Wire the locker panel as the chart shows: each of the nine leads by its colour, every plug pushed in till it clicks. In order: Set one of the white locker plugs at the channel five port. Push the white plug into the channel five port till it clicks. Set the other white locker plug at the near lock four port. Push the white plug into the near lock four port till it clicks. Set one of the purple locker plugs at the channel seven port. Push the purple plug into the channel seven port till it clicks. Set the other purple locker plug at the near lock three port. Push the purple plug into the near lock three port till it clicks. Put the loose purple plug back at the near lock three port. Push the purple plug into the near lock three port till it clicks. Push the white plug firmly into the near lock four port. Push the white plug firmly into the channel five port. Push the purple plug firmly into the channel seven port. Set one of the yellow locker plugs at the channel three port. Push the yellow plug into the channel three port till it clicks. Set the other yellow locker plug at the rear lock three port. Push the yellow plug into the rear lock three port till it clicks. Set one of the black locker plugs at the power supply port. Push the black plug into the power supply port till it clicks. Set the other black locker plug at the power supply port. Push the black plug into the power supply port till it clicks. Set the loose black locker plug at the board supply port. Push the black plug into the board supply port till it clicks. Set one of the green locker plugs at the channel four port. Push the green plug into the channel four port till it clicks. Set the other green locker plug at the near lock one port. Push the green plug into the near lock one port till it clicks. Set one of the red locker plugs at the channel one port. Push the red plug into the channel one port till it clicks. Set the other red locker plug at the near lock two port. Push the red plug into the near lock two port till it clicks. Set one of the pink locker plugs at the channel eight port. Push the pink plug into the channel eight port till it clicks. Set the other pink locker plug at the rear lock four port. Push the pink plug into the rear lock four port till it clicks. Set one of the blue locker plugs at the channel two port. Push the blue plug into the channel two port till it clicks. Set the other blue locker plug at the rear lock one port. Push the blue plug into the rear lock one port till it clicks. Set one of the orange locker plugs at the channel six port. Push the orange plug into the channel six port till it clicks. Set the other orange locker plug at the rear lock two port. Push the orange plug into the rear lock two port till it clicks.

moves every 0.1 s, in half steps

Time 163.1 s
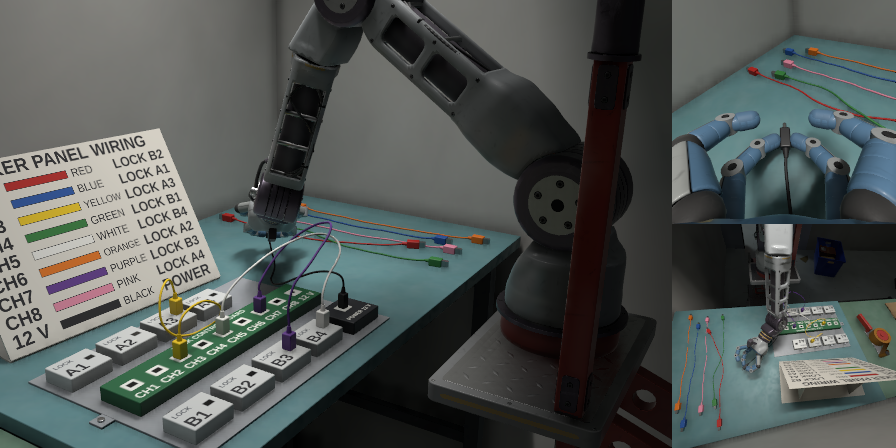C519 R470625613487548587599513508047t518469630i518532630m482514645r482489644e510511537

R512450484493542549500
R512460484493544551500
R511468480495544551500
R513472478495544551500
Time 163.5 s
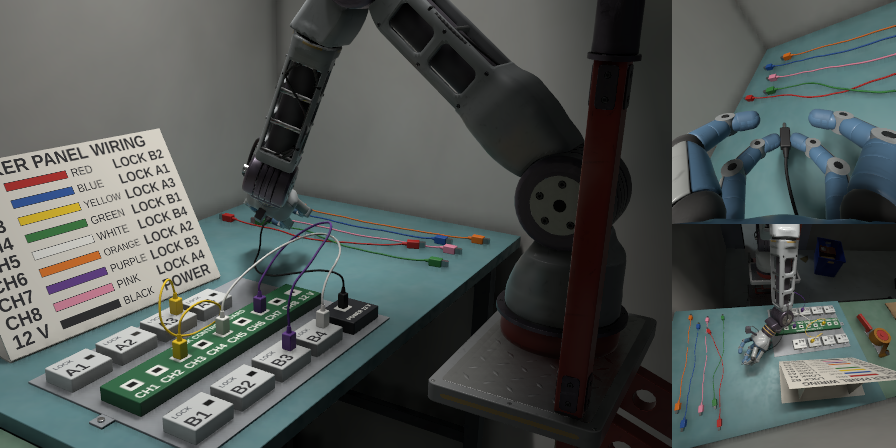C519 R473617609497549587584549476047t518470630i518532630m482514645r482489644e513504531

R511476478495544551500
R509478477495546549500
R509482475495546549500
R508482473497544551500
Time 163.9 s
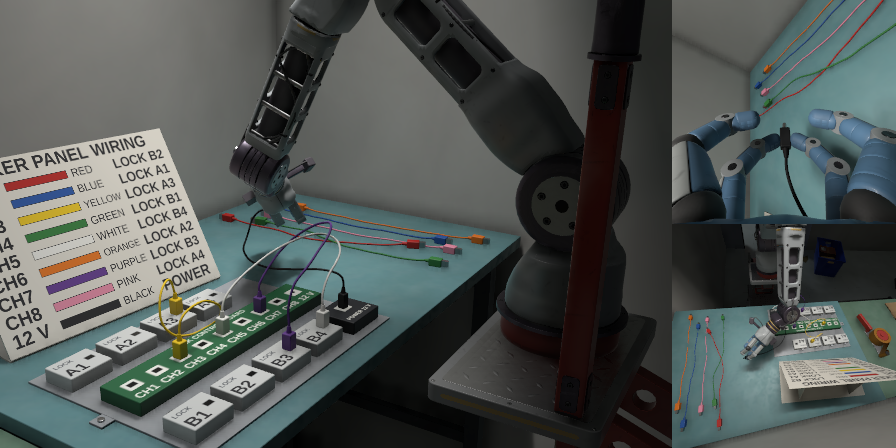C519 R475613604507552585547574451047t518469630i518532630m482514645r482489644e514500526

R508486473497544549500
R508488473497546549500
R506488473499548549500
R504490473498548547500
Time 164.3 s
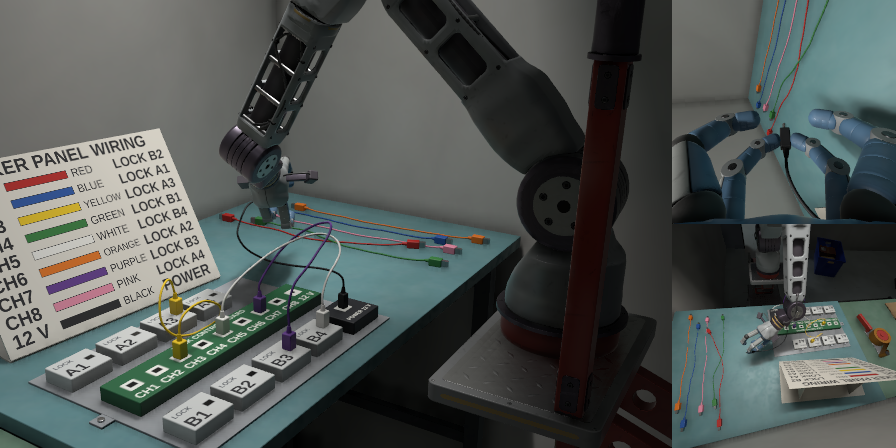C519 R477610598515558580498581442047t518469630i518532630m482514645r482489644e515497522

R502490473498548547500
R502490471498548547500
R500492472500548546500
R498494472500550544500
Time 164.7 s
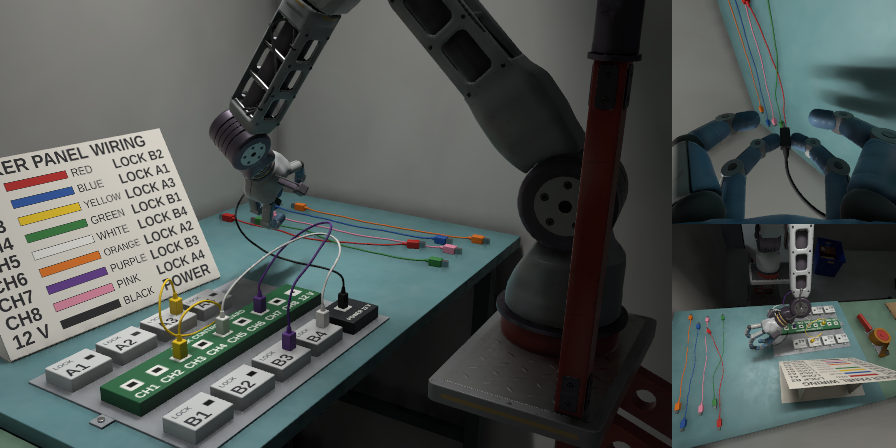C519 R477608591522564573451572452047t518469630i518532630m482514645r482489644e517494520

R498494474500550544500
R498492474500550544500
R496494474500552542500
R497494476500552540500
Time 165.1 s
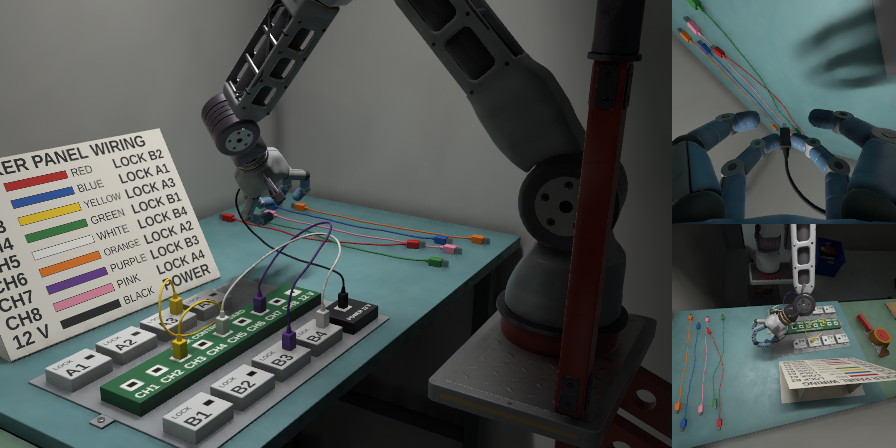C519 R477607585527572564416550478047t518470630i518532630m482514645r482489644e518493518

R497494476500554540500
R497492476500554540500
R493492479499554538500
R495492480499556536500
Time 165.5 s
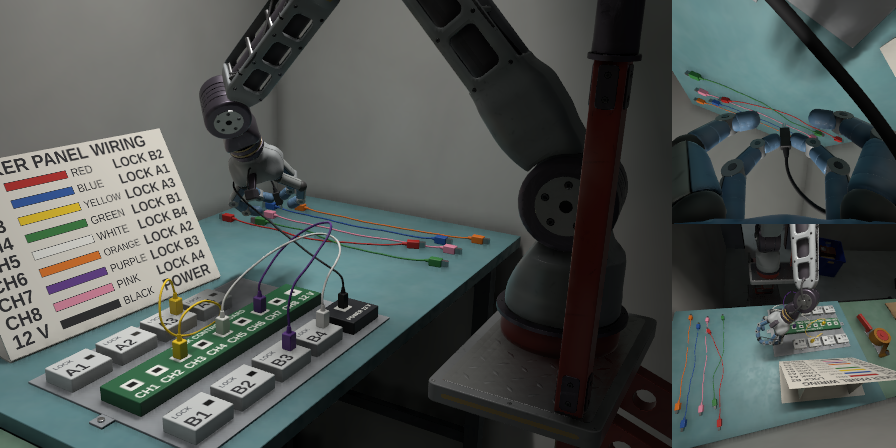C519 R476606580528580553404523516047t518469630i518532630m482514645r482489644e520491517

R496494482499558535500
R496492482499558535500
R496492482498558533500
R496492484496560531500
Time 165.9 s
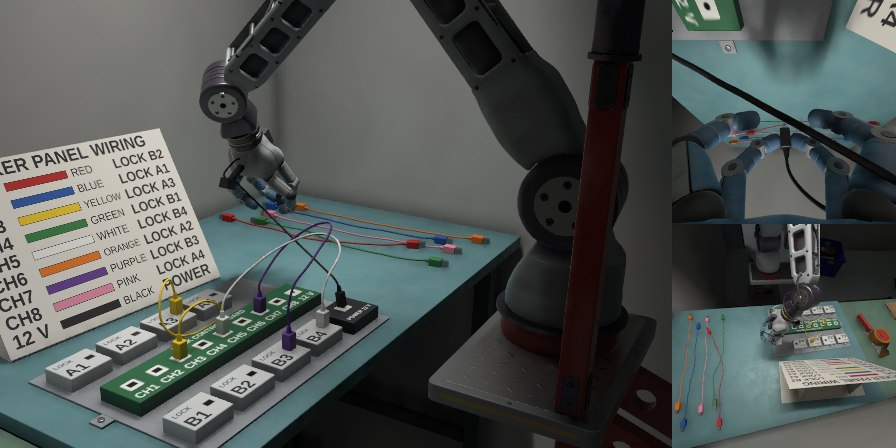C519 R475605575528587540417500556046t518469630i518531630m482514645r482489644e522489517

R496492486496562529500
R496490486496562529500
R494490489494564527500
R495490491493566525500
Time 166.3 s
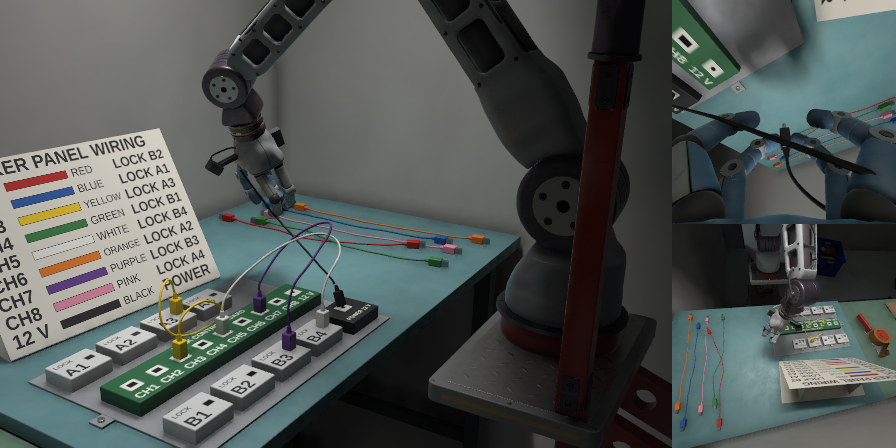C519 R475604571525593526452488587045t518469630i518530630m482514645r482489644e525488518

R497490490493566523500
R497488490491566521500
R497488492489568520500
R507498489488568516500
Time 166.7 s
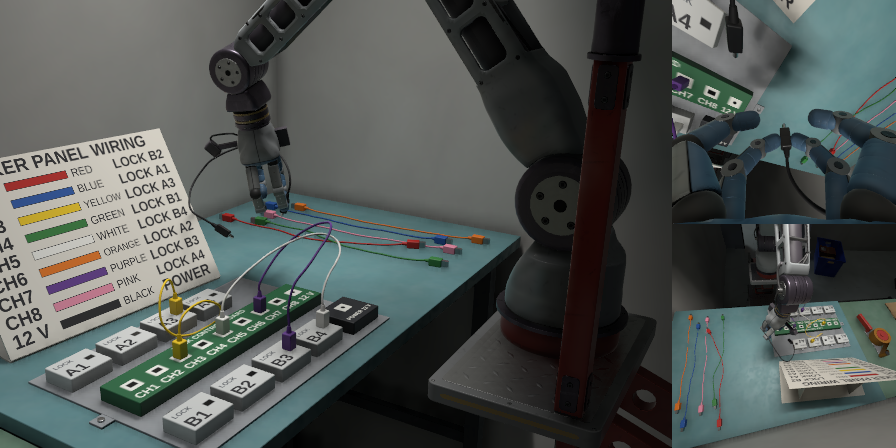C519 R475603568519598510501489599046t518469630i518532630m482514645r482489644e528487520

R510502486488568512500
R510504484487566510500
R510506484487566508500
R512508484487566506500
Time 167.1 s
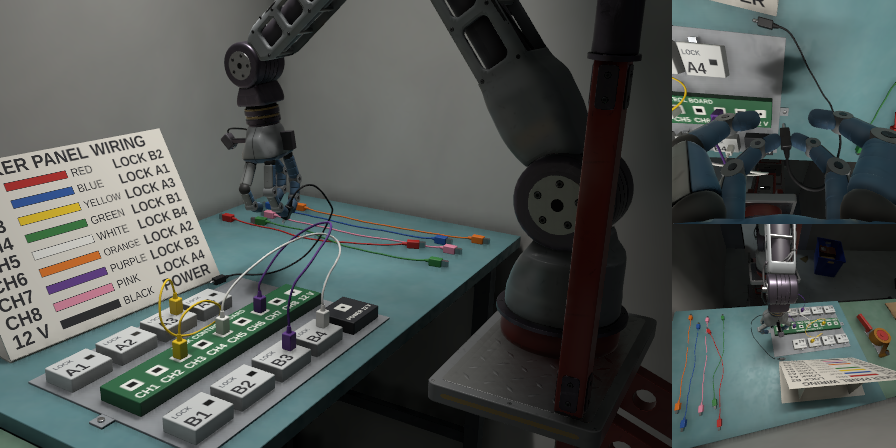C519 R477604565513599493549500587046t518469630i518532630m482514645r482489644e531486523

R514512484484566504500
R516514482484564500500
R515518480481564497500
R515522478481564495500
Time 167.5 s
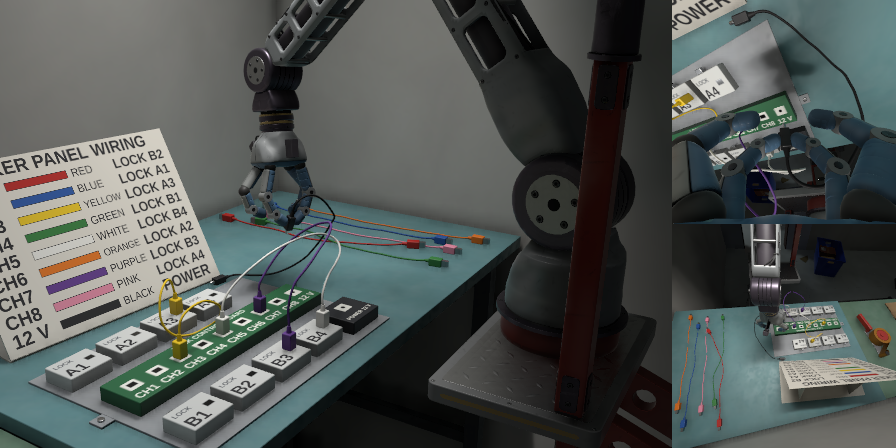C519 R480607560506597476585508553046t518470630i518532630m482514645r482489644e533487527

R517526477481564493500
R517534477478560489500
R515552474478550485500
R512570472479536483500
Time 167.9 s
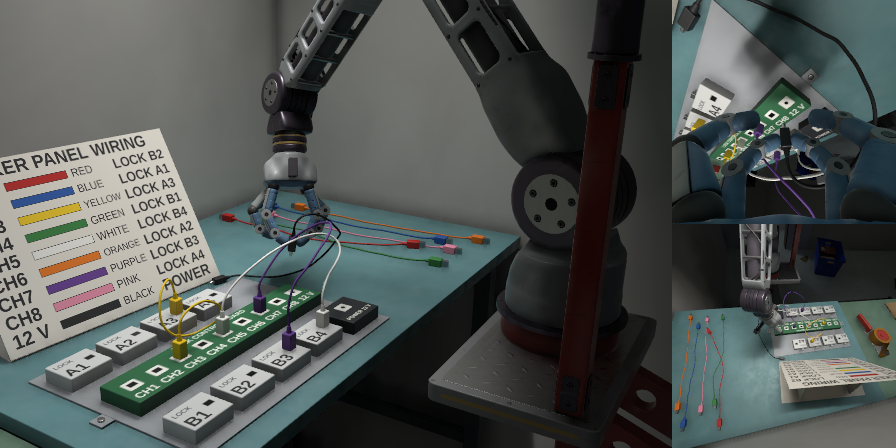C519 R483616554502591460599504513046t518470630i518532630m482514645r482489644e532490533

R507572479484518486500
R503562490489506491500
R501536496495500495500
hold
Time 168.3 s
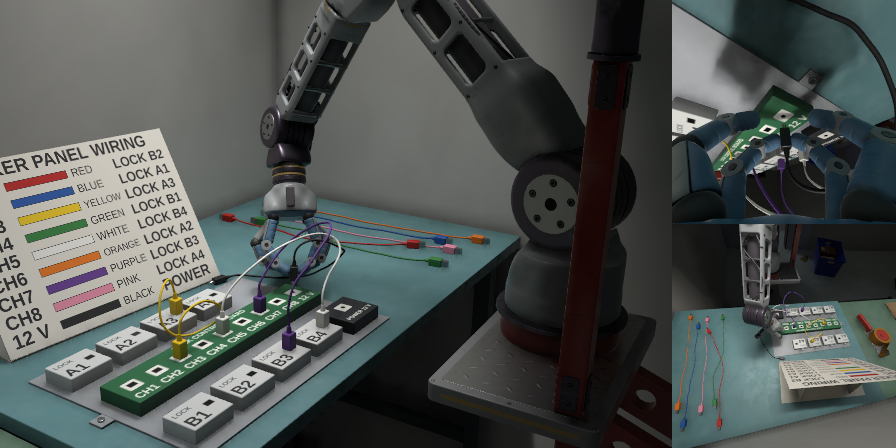C519 R484627552506588453600498508046t518470630i518532630m482514645r482489644e525499540

hold
R500500500
hold
R499486508503502504500
R499464520505502507500
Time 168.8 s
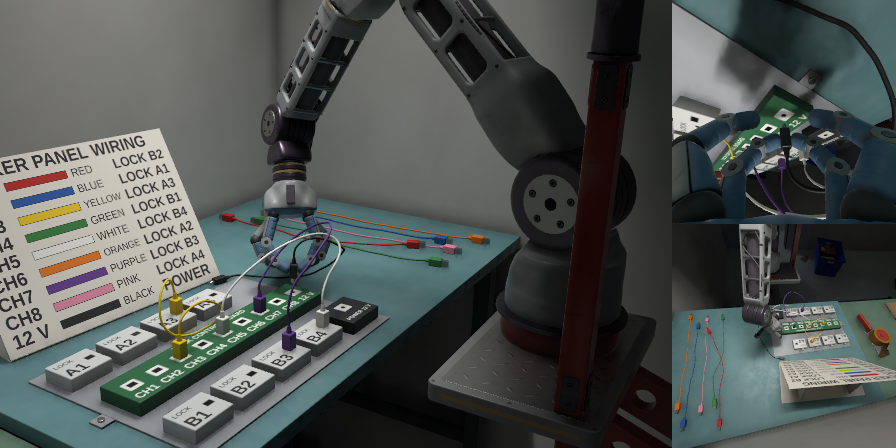C519 R484625553504589455600499507046t518470630i518532630m482514645r482489644e526498539

R498444533514496510500
R498434543526484515500
R498436541534466515500
R494450531540450513500
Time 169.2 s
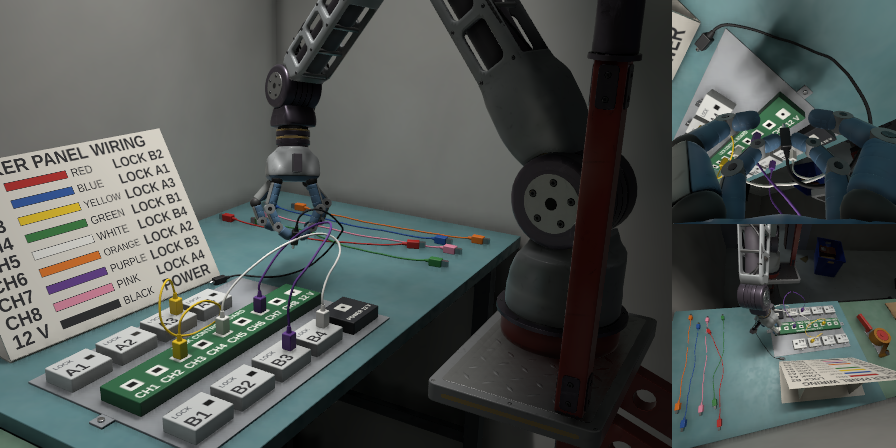C519 R483612562500596474596507526046t518470630i518532630m482514645r482489644e534489532

R491462521542440508500
R494466517541436506500
R496470515539434505500
R496470513537434505500
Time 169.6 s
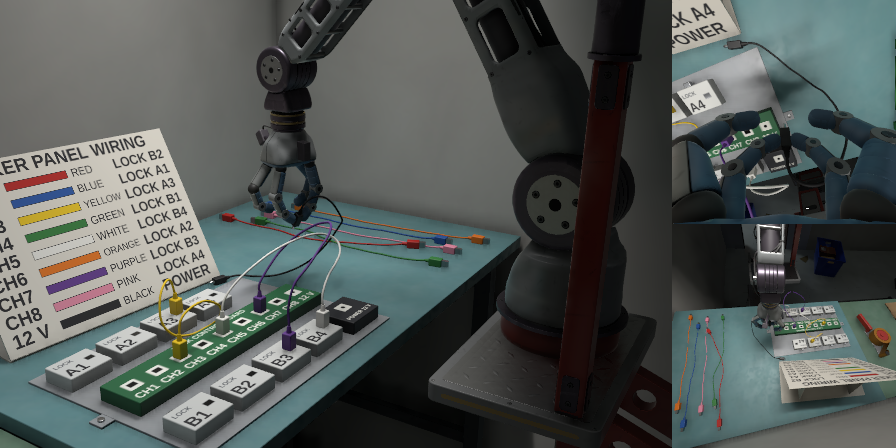C519 R482605566501600504573497568046t518470630i518532630m482514645r482489644e538482521

R497474510537434503500
R499476508534434499500
R501478510532432498500
R504478512532432498500
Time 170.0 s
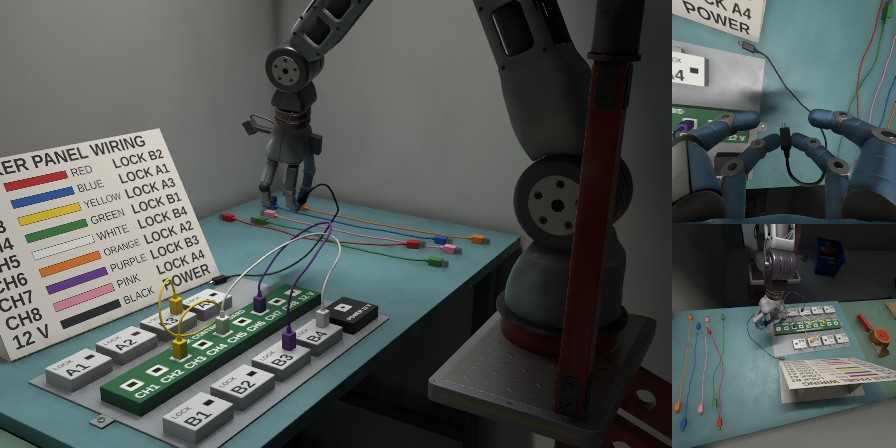C519 R482600569492596527531477592046t518470630i518532630m482514645r482489644e544477513

R508478513531432502500
R510476515531430504500
R517470524532432510500
R523466531531436518500
